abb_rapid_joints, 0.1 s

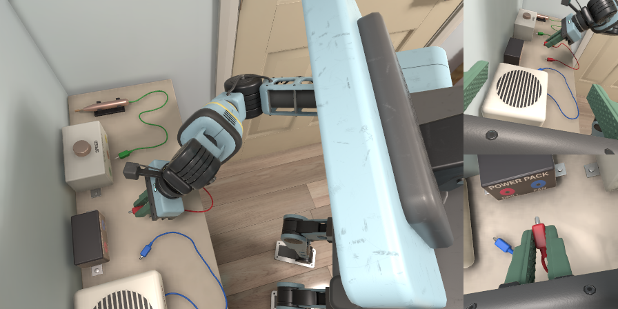R joints 95 13 -59 107 -142 95 48, 561 20 95, 55 25 -80, 41 -91 -1, 13. L joints 59 65 18 104 -56 88 -34, 451 383 305, 37 -85 -38, -92 -40 0, 110. Torso joints 331. Base. Camera 387 197 784, 0 -45 -90, -99 -15 8
T_ROB_R: MoveAbsJ [94.6,12.6,-59.5,106.6,-142.1,95.1,47.8], vmax, fine, tool0;
T_ROB_R: g_MoveTo 12.6;
T_ROB_L: MoveAbsJ [59.1,64.9,18.4,103.6,-55.8,88.3,-34.4], vmax, fine, tool0;
T_ROB_L: g_MoveTo 110.0;
Set_torso [331.5];
Set_base [0.0,0.0,0.0];

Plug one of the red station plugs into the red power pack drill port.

T_ROB_R: MoveAbsJ [93.5,8.0,-62.7,99.1,-146.3,90.3,47.6], vmax, fine, tool0;
T_ROB_R: g_MoveTo 0.0;
T_ROB_L: MoveAbsJ [59.0,64.9,18.4,103.5,-55.8,88.3,-34.4], vmax, fine, tool0;
Set_base [0.1,0.1,0.0];
